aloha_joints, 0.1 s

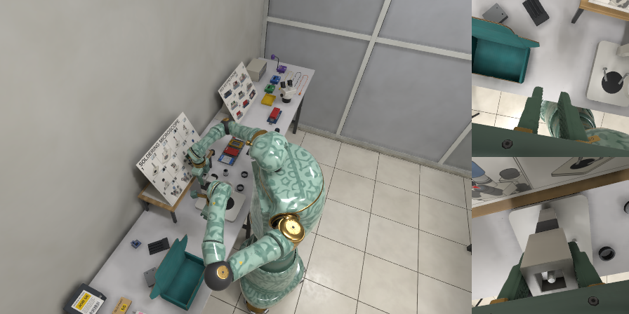R joints 57 58 -54 124 127 -127 -45, 369 -257 177, -11 7 -99, -51 -86 0, 46. L joints 110 32 -78 131 131 -112 -74, 358 70 355, 26 -14 -96, -51 -86 -1, 22. Torso joints 339. Base. Camera 326 720 1443, -9 -66 -75, -99 12 1
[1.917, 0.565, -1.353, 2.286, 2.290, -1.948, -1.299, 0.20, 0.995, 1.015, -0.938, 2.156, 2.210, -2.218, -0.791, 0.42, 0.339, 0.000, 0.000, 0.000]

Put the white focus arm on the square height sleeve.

[1.916, 0.566, -1.353, 2.287, 2.290, -1.948, -1.299, 0.20, 0.965, 1.009, -0.932, 2.144, 2.178, -2.202, -0.817, 0.32, 0.339, 0.000, 0.000, 0.000]
